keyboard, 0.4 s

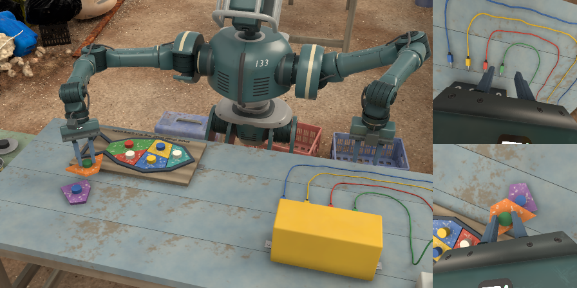R -400 888 1121, 12 93 -36, -94 -1 -34, 28. L 411 814 1029, 0 100 0, 96 0 -27, 44. Base. Camera 980, 0 59 80, 100 1 0

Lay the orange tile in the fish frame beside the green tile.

R> a10 f2 w107 q28 x28
